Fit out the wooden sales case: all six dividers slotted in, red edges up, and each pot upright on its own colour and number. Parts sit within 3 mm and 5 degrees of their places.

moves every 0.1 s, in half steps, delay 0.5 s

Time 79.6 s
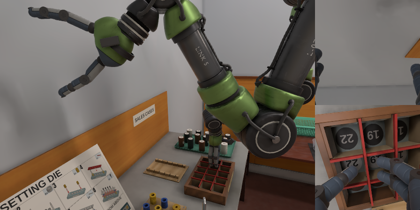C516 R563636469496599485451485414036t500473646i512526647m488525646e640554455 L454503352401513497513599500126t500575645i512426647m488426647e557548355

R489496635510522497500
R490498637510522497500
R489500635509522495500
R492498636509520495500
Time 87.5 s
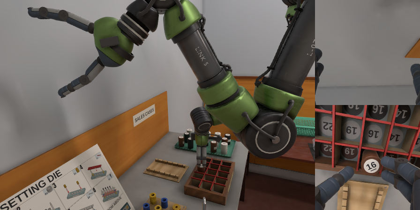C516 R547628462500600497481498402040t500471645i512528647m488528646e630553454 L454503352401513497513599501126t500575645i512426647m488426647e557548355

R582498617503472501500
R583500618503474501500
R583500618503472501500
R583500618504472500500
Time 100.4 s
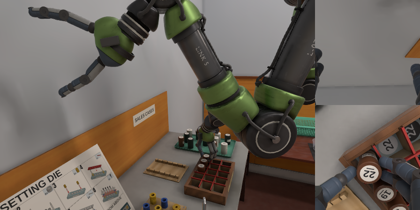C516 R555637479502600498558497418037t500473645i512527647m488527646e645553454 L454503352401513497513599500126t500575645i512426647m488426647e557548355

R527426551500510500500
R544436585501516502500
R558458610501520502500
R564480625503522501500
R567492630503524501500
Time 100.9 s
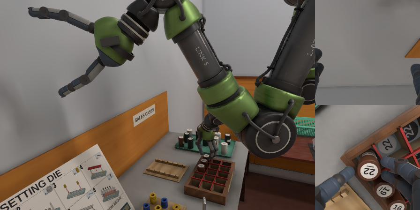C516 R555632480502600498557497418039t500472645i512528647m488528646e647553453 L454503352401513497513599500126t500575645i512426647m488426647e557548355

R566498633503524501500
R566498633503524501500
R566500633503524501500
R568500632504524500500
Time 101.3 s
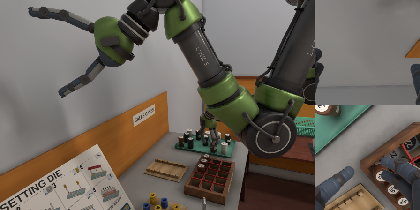C516 R563624495501600498549497413039t500472645i512528647m488528646e650553450 L454503352401513497513599500126t500575645i512426647m488426647e557548355

R569502633504524500500
R568506632504524500500
R561516619503522501500
R549530599502518499500
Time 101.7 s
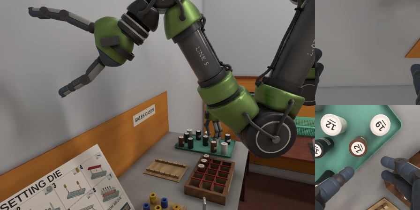C516 R573624516500600498537498407039t500472645i512528647m488528646e646553448 L454503352401513497513599500126t500575645i512426647m488426647e557548355

R533534566502512499500
R521524537
R510512513
hold
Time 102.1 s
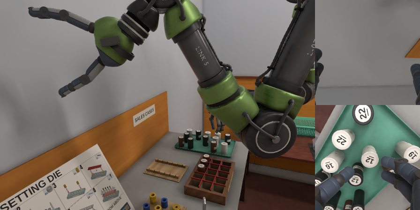C516 R583625537500600499525499403039t500472645i512528647m488528646e639554452 L454503352401513497513599500126t500575645i512426647m488426647e557548355

hold
hold
R500516500
R500530500
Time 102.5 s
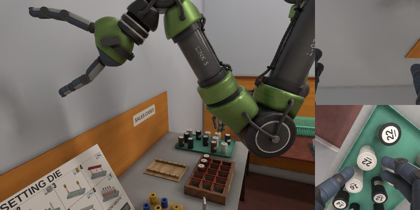C516 R587629546500600500520500402039t500472645i512528647m488528646e635554457 L454503352401513497513599500126t500575645i512426647m488426647e557548355

R500542500
R500542500t500503501i500496500m500497501
R502534499t500504501i500495500m500496501
R502520499i500495500m500496500
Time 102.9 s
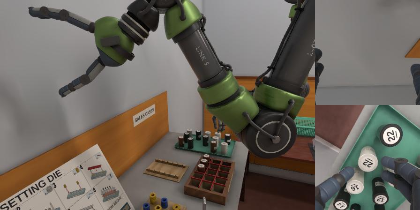C516 R587630545500600500520500402039t500472645i512528647m488528646e635554457 L454503352401513497513599500126t500575645i512426647m488426647e557548355

R502510499t500505500i500495500m500494500
Rt500505499i500497499m500496499
Rt500510497i500493498m500492498
Rt500514494i500489496m500489496
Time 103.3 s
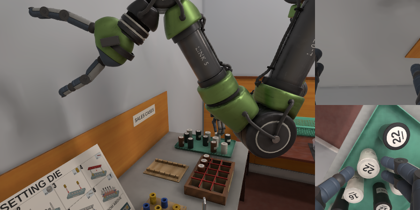C516 R587636546500600500520500402035t500473646i512525647m488526647e634554459 L454503352401513497513599500126t500575645i512426647m488426647e557548355

Rt500514495
Rt500514495i500488497m500488497
R502488499
R502468499m500488497
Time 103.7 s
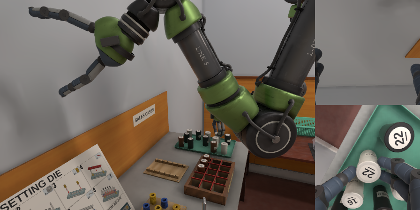C516 R587637545500600500520500402029t500476646i512523646m488523647e634554459 L454503352401513497513599500126t500575645i512426647m488426647e557548355

R501436497t500514495m500488496
R499402494i500487496
R495392471500504500500t500515495m500487496
R485402437500508500500
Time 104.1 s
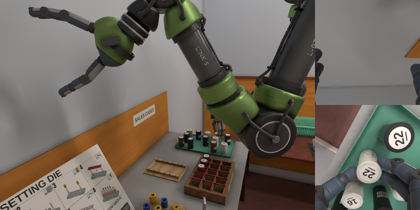C516 R587637545500600500520500402028t500478645i512522646m488522647e634554459 L454503352401513497513599500126t500575645i512426647m488426647e557548355

R474432402500512500500
R465462377500514500500
R462484368500514500500
R460496364500516500500
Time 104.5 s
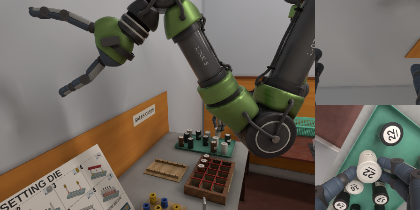C516 R587625545500600500519500402027t500478645i512522646m488522647e636554456 L454503352401513497513599500126t500575645i512426647m488426647e557548355

R460500364500516500500
R460500361498516501500
R460500361498516501500
R460500361498514501500
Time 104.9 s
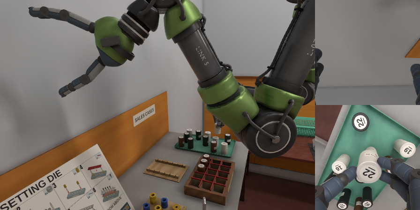C516 R582616527500600501512501401027t500478645i512522646m488522647e644553448 L454503352401513497513599500126t500575645i512426647m488426647e557548355

R460502361498514501500
R460504361498516501500
R465510373498514501500
R468518392498512501500
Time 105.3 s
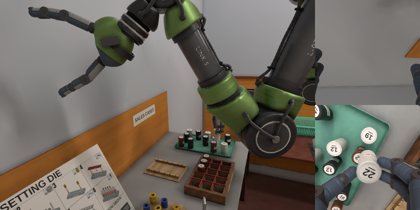C516 R575616505500600501504501400027t500478645i512522646m488522647e651552447 L454503352401513497513599500126t500575645i512426647m488426647e557548355

R479520422497508499500
R488516454
hold
hold
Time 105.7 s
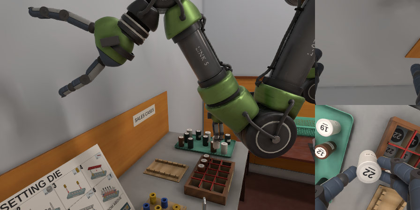C516 R568617484500600502495502400027t500478645i512522646m488522647e653552453 L454503352401513497513599500126t500575645i512426647m488426647e557548355

hold
hold
R501526502496500500500
R504554502491500500500
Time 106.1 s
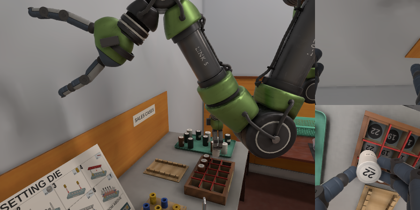C516 R565620474500600501492501400027t500478645i512522646m488522647e650553455 L454503352401513497513599500126t500575645i512426647m488426647e557548355

R504580502
R504584502
R503570501
R504548500t500511497i500490497m500490497
R502528499t500504499i500496499m500497499
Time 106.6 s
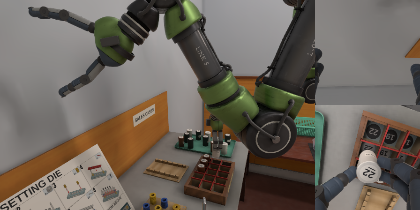C516 R565621474500600500492500400027t500478645i512522646m488522647e649553455 L454503352401513497513599500126t500575645i512426647m488426647e557548355

Rt500499500i500501500m500501500
Rt500498500i500502500m500502500
Rt500497500i500503500m500503500
R503500501t500497500i500504500m500504500
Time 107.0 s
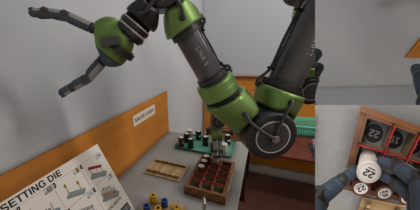C516 R566634474501600497492497400027t500478645i512522647m488522647e647553454 L454503352401513497513599500126t500575645i512426647m488426647e557548355

Rt500497500
hold
Rt500498500
R503484501
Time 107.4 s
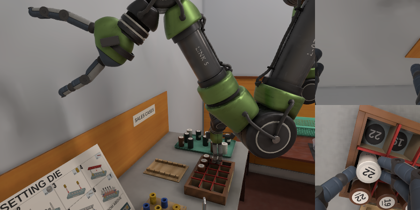C516 R565636474500600497492497400032t500475645i512524647m488524647e646553455 L454503352401513497513599500126t500575645i512426647m488426647e557548355

R503460501
R514438520
R529428550
R549438582502500499500
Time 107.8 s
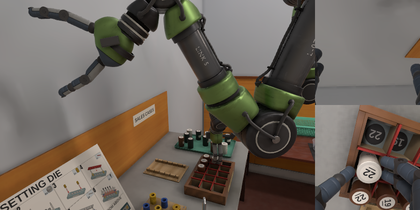C516 R566637474500600497492497400038t500472645i512527647m488527647e646553454 L454503352401513497513599500126t500575645i512426647m488426647e557548355

R560458606503500501500
R568480620
R569492626
R572498627504500500500
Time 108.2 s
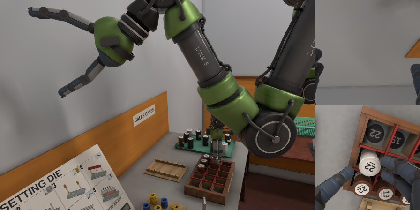C516 R567629476500600497492497400039t500471645i512528647m488528647e649553454 L454503352401513497513599500126t500575645i512426647m488426647e557548355

R572498627
R572500627
R572500627504500500500
R570502628
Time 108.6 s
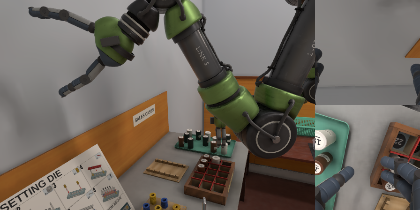C516 R577624494500600497492497400039t500471645i512528647m488528647e655552448 L454503352401513497513599500126t500575645i512426647m488426647e557548355

R570506628504500500500
R564516617
R553532594
R537536564
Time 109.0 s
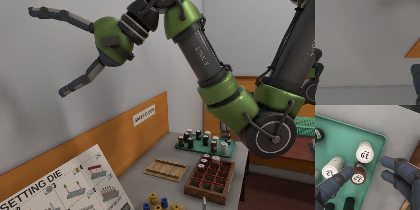C516 R588624514500600498492498400039t500471645i512528647m488528647e651552443 L454503352401513497513599500126t500575645i512426647m488426647e557548355

R521526537
R511512515
hold
hold
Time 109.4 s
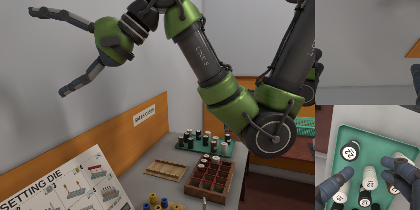C516 R598626533500600499492499400039t500471645i512528647m488528647e643553445 L454503352401513497513599500126t500575645i512426647m488426647e557548355

hold
R499516498
R499532498
R499542498
